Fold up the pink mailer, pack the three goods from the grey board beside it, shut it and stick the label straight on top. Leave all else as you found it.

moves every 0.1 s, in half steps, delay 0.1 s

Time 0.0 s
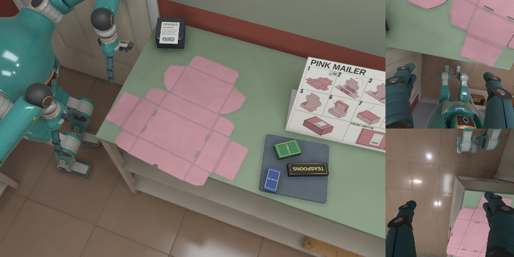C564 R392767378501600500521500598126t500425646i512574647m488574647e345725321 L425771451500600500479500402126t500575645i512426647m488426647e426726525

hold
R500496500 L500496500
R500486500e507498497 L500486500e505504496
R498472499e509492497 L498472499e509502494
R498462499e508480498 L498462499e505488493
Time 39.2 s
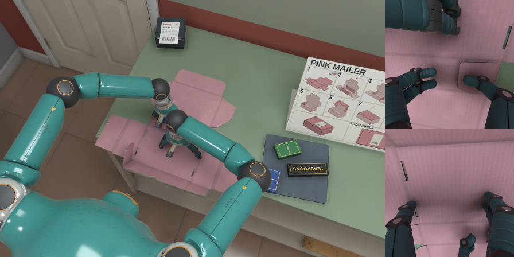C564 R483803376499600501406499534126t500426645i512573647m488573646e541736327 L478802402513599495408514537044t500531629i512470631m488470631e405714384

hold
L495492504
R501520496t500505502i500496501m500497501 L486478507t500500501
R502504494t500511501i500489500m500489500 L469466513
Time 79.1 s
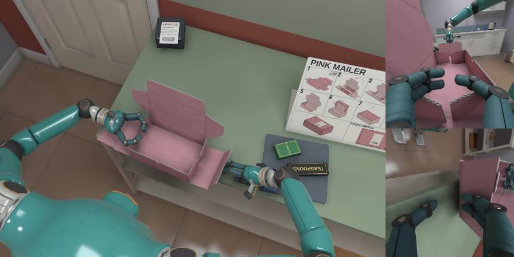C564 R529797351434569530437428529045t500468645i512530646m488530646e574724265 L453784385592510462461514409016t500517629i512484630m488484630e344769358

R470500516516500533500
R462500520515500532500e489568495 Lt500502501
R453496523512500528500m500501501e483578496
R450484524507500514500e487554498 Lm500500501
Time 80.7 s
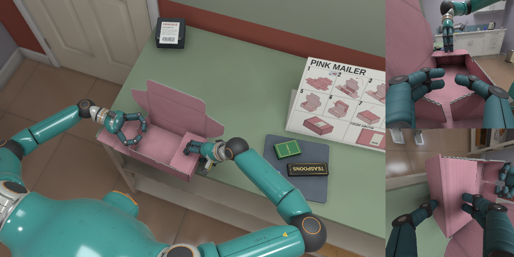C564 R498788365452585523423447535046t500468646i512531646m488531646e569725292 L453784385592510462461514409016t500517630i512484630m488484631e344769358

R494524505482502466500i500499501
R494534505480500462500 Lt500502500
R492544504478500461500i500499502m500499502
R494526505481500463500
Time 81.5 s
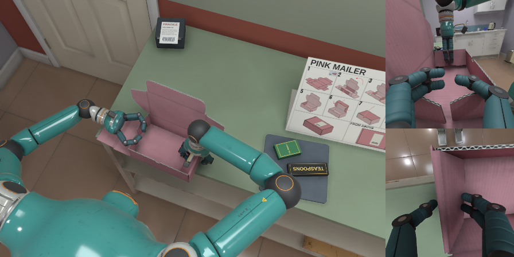C564 R498797365495600503409495541044t500468646i512530647m488528646e557723314 L453784385592510462461513409016t500517630i512484630m488484630e344769358

R507524497t500506500m500501500
R504520498t500506500i500499499m500501500
R501516498t500506500
Rt500506500
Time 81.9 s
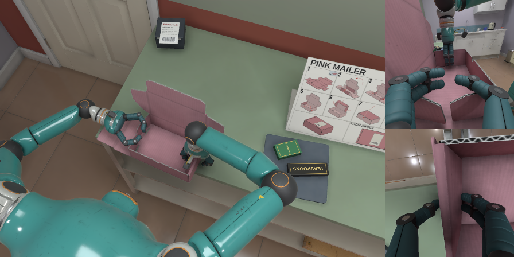C564 R499801365500600501409500542036t500475646i512528646m488529646e555724316 L453784385592510462461513409016t500517630i512484630m488484630e344769358

Rt500506499
Rt500506500 L498520499
Rt500505500 L498514499m500500501e498504499
Rt500505500 L497506501
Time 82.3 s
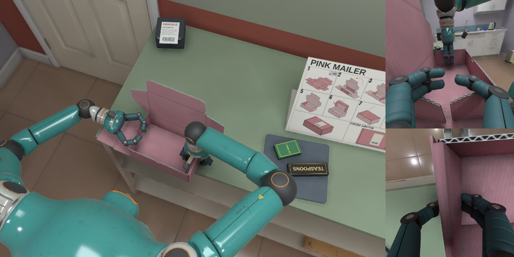C564 R499801365500600501409500542028t500483646i512528646m488529646e555725317 L453784385592510462461513409016t500517630i512484630m488484631e344768359

Rt500505500 L499502502
Rt500505500 L500502500
R501506498t500511495i500491499m500490498
Rt500523487i500481495m500480494
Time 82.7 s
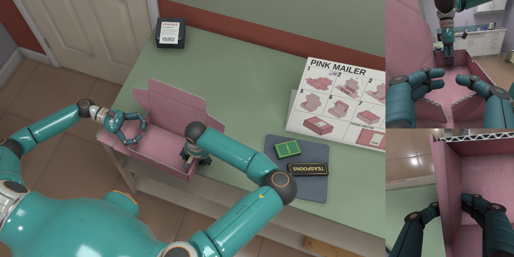C564 R500801365500600501409500542025t500486646i512529646m488529647e555725317 L453784385592510462461514409018t500519630i512484630m488484631e343768359

Rt500531480i500473491m500473491 Lt500499499m500500499
Rt500526483i500478492m500478492
Rt500525485i500479493m500479493 Lm500501499
Lt500499500
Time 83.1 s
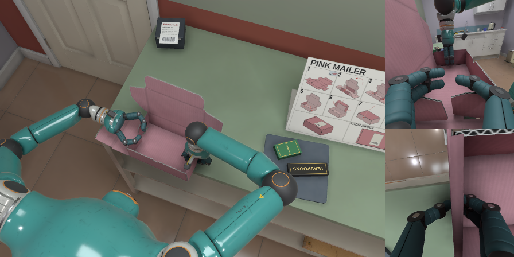C564 R500802364500600500409500542003t500497641i512517644m488517644e555725316 L453784385592509462461514409017t500518629i512484630m488484631e343768359

Rt500522487i500481493 Lt500499500
Rt500517490i500486495m500486495 Lt500499500
Rt500506496i500495498m500495498 Lt500499500
Rt500499500i500501500m500501500
Rt500498500i500502500m500502500
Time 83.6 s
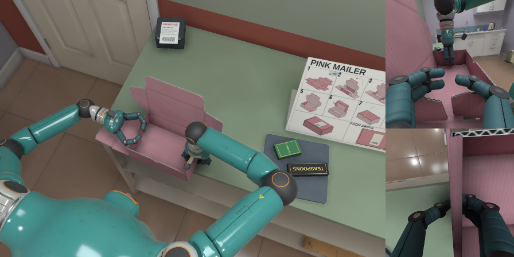C564 R500802364500600500409500542004t500496642i512517644m488517645e555725316 L453784385592509462461514409017t500518629i512484630m488484631e343768359

Rt500498500i500503500m500503500 Lt500499500
Rt500497499i500504500m500504500
Rt500486501i500506501m500506501
Rt500484502i500504501m500504501
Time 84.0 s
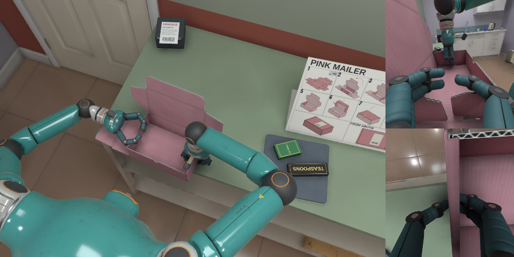C564 R500802364500600500409500542011t500492642i512520645m488521645e555725316 L453784385592509462461514409016t500517629i512484630m488484631e343768359

Ri500501501m500501501
Rt500494502i500499501m500499501
R500500500
R500486500t500499501 Lm500501500
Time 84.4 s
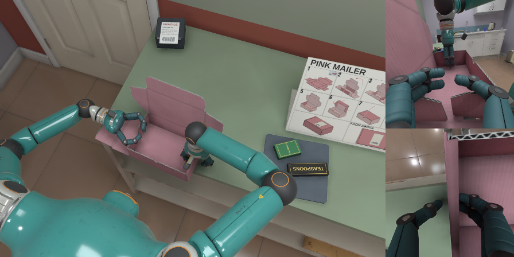C564 R499802364500600500409500542029t500477644i512524646m488524646e555725316 L453784385592509462461514409016t500517629i512484630m488484631e343768359

R500466500
R502446501e504464498
R503434499t500503500i500497500m500497500e505456496
R504426498t500505498i500497499m500496499
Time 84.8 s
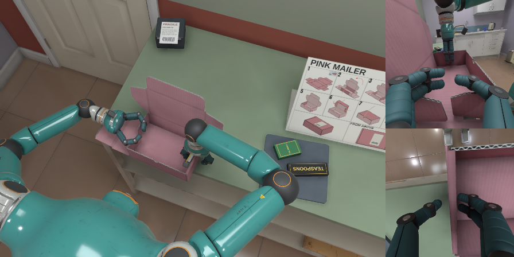C564 R500795364500600500409500542030t500476645i512523646m488523646e556721316 L453784385592509462461514409016t500517629i512484630m488484631e343768359

R506432495t500502500i500498500m500497500
R517456492t500506498i500496499m500496499
R527486489t500499501i500499501m500500501
R520500492t500504499i500497499m500497499
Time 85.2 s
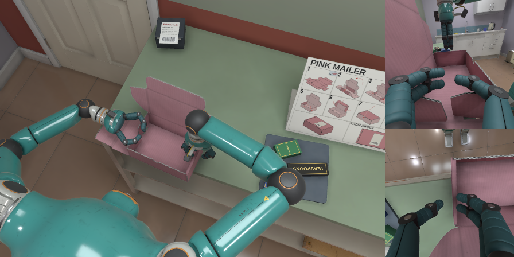C564 R502781363500600500409500542022t500480645i512520646m488519646e558713314 L453784385592509462461514409016t500517629i512484630m488484631e343768359

Rt500497502i500501501m500501501
Rt500498501 Lm500501499
hold
Rm500501500
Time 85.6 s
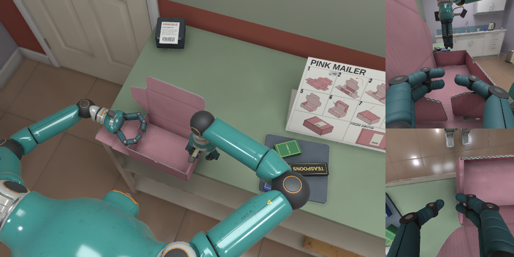C564 R504781362500600500409500542022t500480645i512519646m488519647e559713311 L453784385592509462461514409016t500517629i512484630m488484631e343768359

Lt500500501m500501500
R498500499
hold
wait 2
R493506503500498500500 Lt500499499
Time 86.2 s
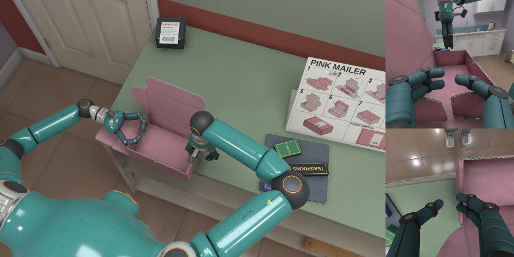C564 R504781362500600500409500542024t500479646i512520647m488520647e559713312 L453784385592509462461514409016t500517630i512484630m488484630e343768359

R488514504
R491518503 Lm500501500
R496518502
R499520502
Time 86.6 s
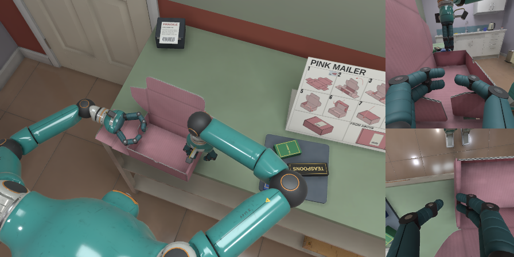C564 R502783363500600500409500541023t500479646i512519647m488520646e558714313 L453784385592509462461514409016t500517630i512484630m488484630e343768359

R502524501
R506528499i500503502m500503502 L500504500
R506530499i500505503m500505503
Ri500506503 Lt500501499
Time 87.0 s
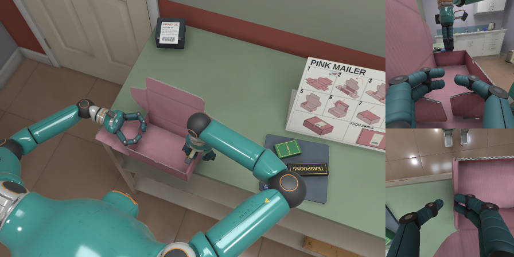C564 R501784363499600501409498541020t500479646i512516644m488516644e558715313 L453784385592509462461514409015t500516629i512484630m488484631e344768359

Ri500507504m500507504
Ri500509504m500508504 Lt500501500
Ri500509505m500509505 Lt500501501m500499500
Ri500510505m500510505
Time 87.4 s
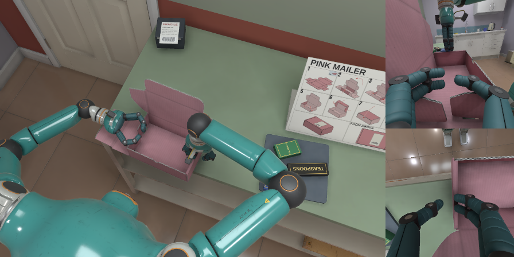C564 R501784363498600501409498541020t500479646i512516644m488516644e558716313 L453784385592509462461514409015t500517629i512484630m488485630e344768359

Ri500511505m500511505 Lt500501501
Ri500512505m500512505 L502500501
R508524498i500512505m500512505 L502488501
R507518497t500496500i500517505m500517505 L498476503503502499500t500506500i500496500m500495500
R506504499t500487500i500528503m500527503 L479472510513508502500t500513501i500488500m500487500
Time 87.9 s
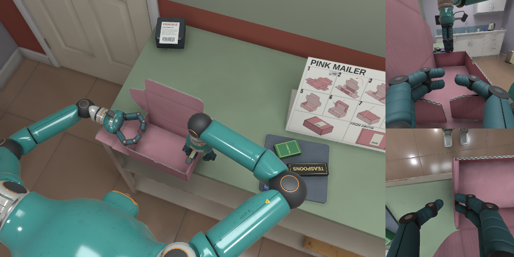C564 R502784363499600501409498541022t500479646i512518646m488518646e558715313 L453782385592509462461514409016t500517630i512484630m488484631e343768359

R499490502t500482500i500536501m500535501 L459476513523514506500t500513501i500487500m500487500
R462482517t500486500i500525499m500525499 L448482516527518506500t500509501
R427478533i500502498m500502498e450490560 L444488515530520506500
R408492539i500491499m500491499e433498570 L443496517530520506500
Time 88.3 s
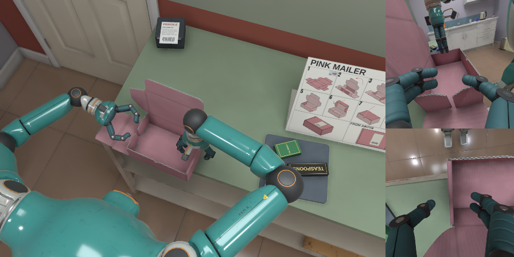C564 R494781366500600500409500541069t500462646i512548647m488548647e553714320 L442778388586522454449530419043t500531631i512471630m488471631e339759362

R409510542i500490499e428510567 L447498514530520509500t500500499
R435550531e447530546 L456502511530520509500
R469588513 L465510505529520507500
R491588503 L473512504529522507500
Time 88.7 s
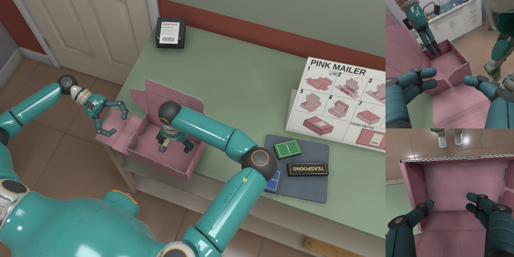C564 R480788373501600500409501541061t500461646i512539646m488539647e542717329 L433778390578536449438542434044t500531630i512470630m488470631e337754364

R499568502i500499500 L476514503532520507500
R501554498 L474516502532520507500
R501542498 L473516501529520507500
R500530500 L474514502529520507500
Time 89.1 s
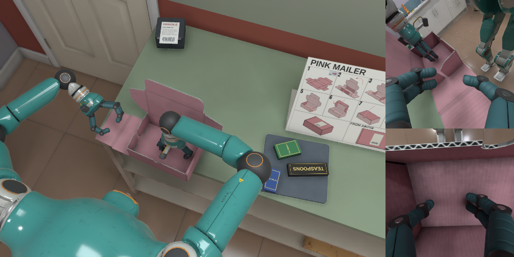C564 R480802373500600500409500541061t500461646i512538646m488539647e540726330 L427781391568552448427552456044t500531630i512470630m488470631e336750366

R503526499 L476514503530520509500
R504526498 L475516505530520509500e489476502
Ri500501501 L475516505529520507500
Rt500501500 L475516505530520506500
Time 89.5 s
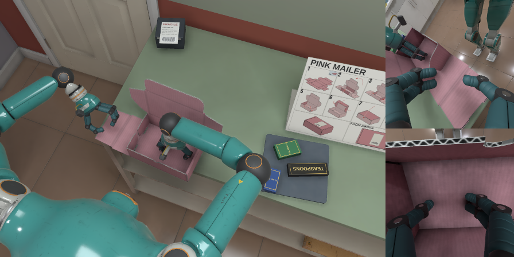C564 R479802373499600501409499541060t500460645i512537646m488537646e540728330 L421785391557568453419555480044t500531630i512470630m488470631e335745367

L476514503530520506500
Ri500502501m500503501 L476512503532520507500
L475514505530520509500
Rt500502501i500502502 L476514503529518507500
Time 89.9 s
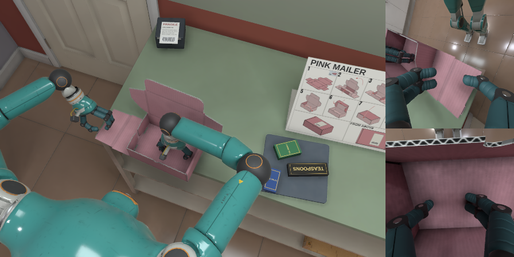C564 R479802373499600501409499541060t500460645i512537646m488537646e540728330 L415788392547580463415552506044t500531630i512470630m488470631e331742365

Rm500503502 L476514503529518507500
Ri500503502m500504502 L475514505532520507500
L476514503530520506500
L481512504523516506500
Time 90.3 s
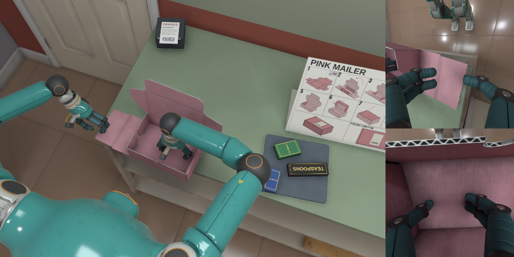C564 R479802373499600501409499541060t500460645i512537646m488537646e540728330 L410792392538590477415543530044t500531630i512470630m488470631e327738363

L486508503517512504500
Rt500502500m500505501
Ri500504501 L499502502
L501502503500500500500
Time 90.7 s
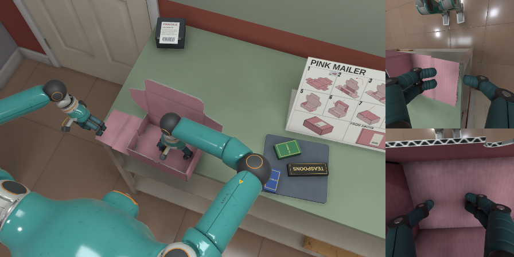C564 R479802373499600501409498541060t500461645i512538646m488537646e540728330 L407793392534593484416538540044t500531630i512470630m488470631e324736361

hold
Rt500502501
R504528498m500505502 L502500501
L500500500499498502500
R504530498i500504502 L498500496
R504532498m500506501 L499502494500496500500
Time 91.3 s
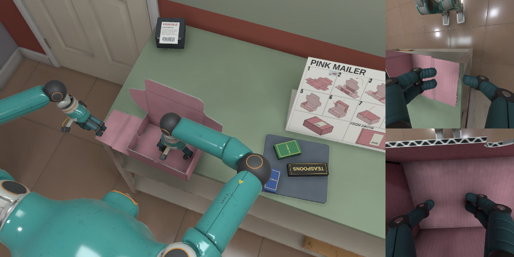C564 R479802373499600501409499541059t500461646i512538646m488537647e540728330 L407793392534593484416537539044t500531630i512470630m488470631e324736361

L499502494
R504532498497498498500 L499500494500496500500
R502532497497496498500 L499500494
R502532497497494498500i500504501 L499502494500498500500
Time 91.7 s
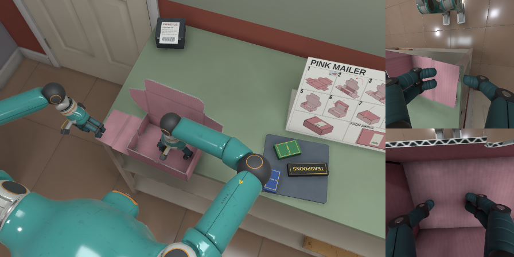C564 R479802373499600501408499540059t500461646i512538647m488537647e540728330 L406793390534593485415537537044t500531630i512470630m488470631e323735360

R502532494497494498500t500501500 L499502494500496500500
R500532493497494498500 L499502494500496500500
R501532491497492498500m500507501 L497500493500496500500
R500532490497492498500 L497500493
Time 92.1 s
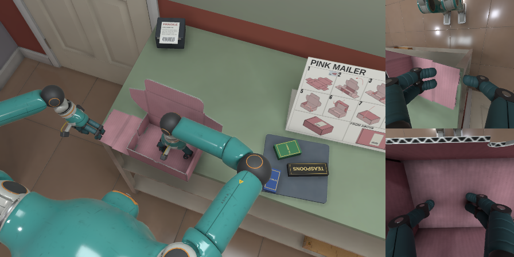C564 R479802373499600501407499538059t500462646i512538646m488537646e540728330 L406793388535593486414537535044t500531630i512470630m488470631e321734358

L498500496500498500500
R500532490497494498500 L499500497
hold
hold
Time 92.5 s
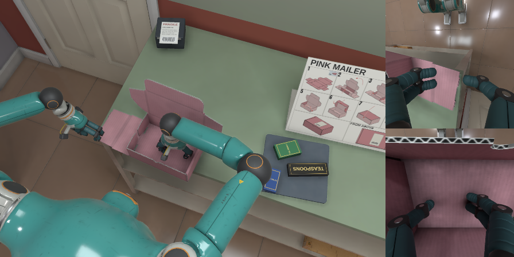C564 R479802373499600502406499535061t500461645i512540646m488539646e540728330 L405793386535593487414537534044t500531630i512470630m488470631e320733357

Rt500500501i500501502
L501502503
Ri500500502
R500532493m500505501 L500502500
R502532494m500504501 L499500497500498500500
R501532496 L499500494
R502532497i500500501 L499502494500498500500
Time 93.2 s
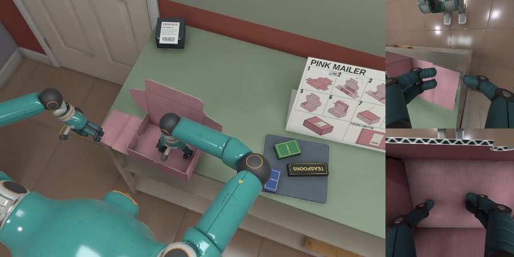C564 R479802373499600502406499534061t500461646i512539647m488539647e540728330 L405793386535593487413537533044t500531630i512470630m488470631e319733357

R501532496t500501500 L497502493
R500532493497498498500 L497502493497498501500
R500532490497496498500 L498502492
R500532486497494498500m500505501 L498502492500498500500
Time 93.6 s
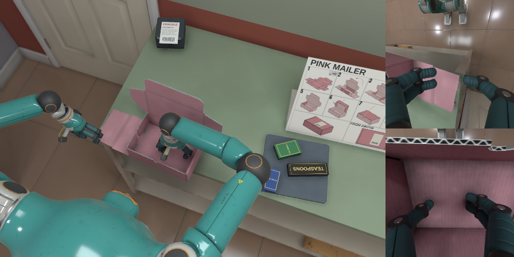C564 R479802373499600502406499534061t500460646i512538647m488538647e540728330 L405793384535593487413537532044t500531630i512470630m488470631e319732356

R498532482 L498500492
R496532481495494497500t500502500 L498500492500498500500
R496532478 L498500492
R497532476494494498500m500503501 L497502491500498500500
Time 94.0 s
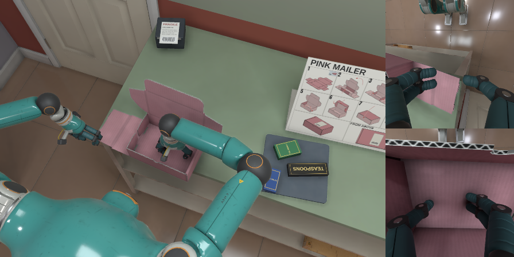C564 R478802373499600502405498532062t500460645i512538646m488540647e540728330 L404793382535593488412537531044t500531630i512470630m488470631e317731355

R499532477m500502501 L497502493
R497532479t500502501m500501501 L498500496500498500500
Rm500500501
Rm500499501
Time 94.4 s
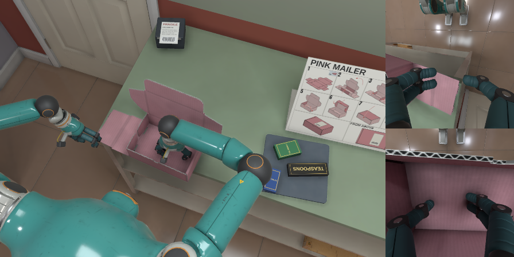C564 R478802371499600502405498530062t500461645i512538646m488541647e541728330 L404793380535593489412537530044t500531630i512470630m488470631e316730354

Rt500501501
Rm500498501
Ri500501502m500497501
hold
Rm500496501 L502500501
hold
Rm500496500 L502500501
Ri500502501 L502500501
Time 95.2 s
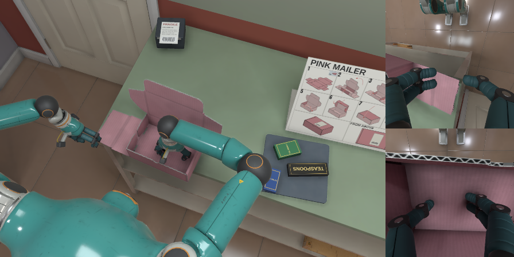C564 R477802371499600502405498530061t500461646i512537647m488540647e540728330 L404793380535593489412537530044t500531630i512470630m488470631e316730354

Rm500495500
hold
R503532488
R502532489t500502500m500494500 L501502498
R503532492i500503501 L501502496500498500500
R503532495m500494500 L499500494
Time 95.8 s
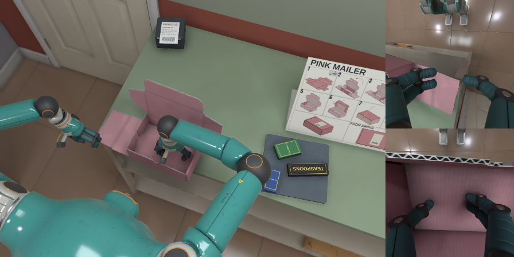C564 R477802371499600502404498530061t500460646i512537647m488540647e540728330 L404793379536593489412537529044t500531630i512470630m488470631e316730354

R503532495m500494500 L497500493500498500500
R503532492497498498500m500494500 L499502494
R502532489t500504500m500494500 L499502494498498499500
R502532487497496498500m500494500 L500502493
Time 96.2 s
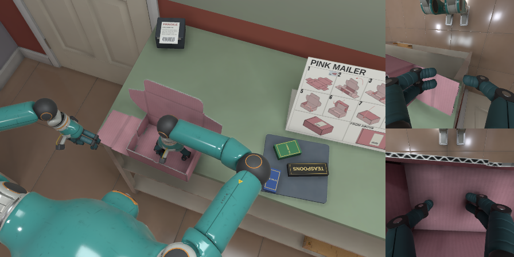C564 R477802371499600502404498529062t500459645i512538646m488538646e540728330 L403793378536593489412537528044t500531630i512470630m488470631e315728353

R500532486 L498502492499498502500
R500532483497496498500t500505500e496508502 L498500492
R501532481497496498500 L497500493500498500500
R499532480494496498500m500497500 L500502493500496500500
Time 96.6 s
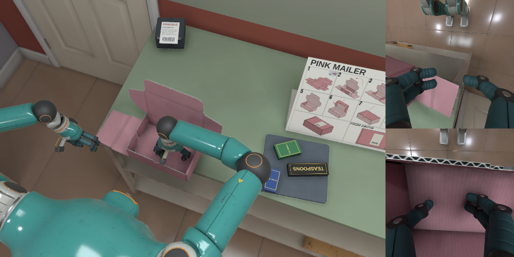C564 R477802370499600502404498527060t500460645i512539646m488535646e540727330 L403793376536593489411537527044t500531630i512470630m488470631e315727352

R499532480494496498500t500505501 L500502493
R499532480m500500501 L499500494
Ri500500502m500501501 L499500497
Rm500502501
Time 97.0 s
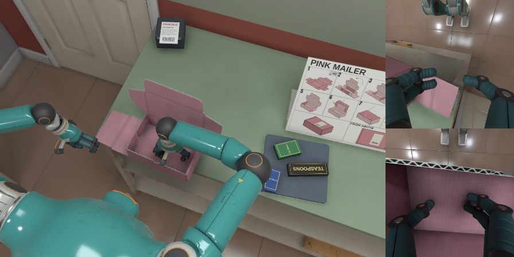C564 R477802369499600502403499525058t500462645i512540646m488534646e540727330 L403793374536593490411537525044t500531630i512470630m488470631e314726351

Ri500499502
R501532484t500502501m500503501
Rm500504501
R500528486t500502500m500504500 L501502506
R500518490t500501500i500498501m500505500 L502508511500502500500
R501506496497502498500m500505500 L504512519500506500500
